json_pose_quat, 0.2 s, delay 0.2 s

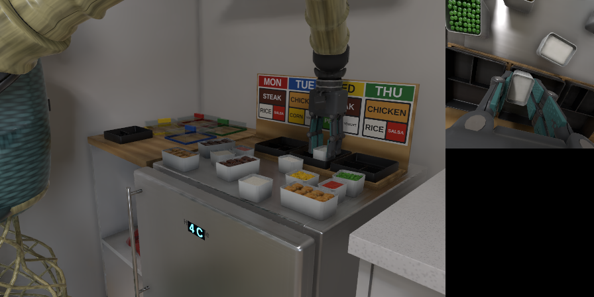R 791 -326 63, 1 0 -100, -16 99 0, 40. Base. Camera 76 -925 315, 53 80 -27, 83 -56 -1
{"arm": {"position": [0.791, -0.326, 0.063], "rotation": [0.002, -0.078, 0.997, -0.001], "gripper": 0.040}, "base": [0.000, 0.000, 0.000]}

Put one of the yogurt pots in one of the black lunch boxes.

{"arm": {"position": [0.791, -0.325, 0.055], "gripper": 0.038}}
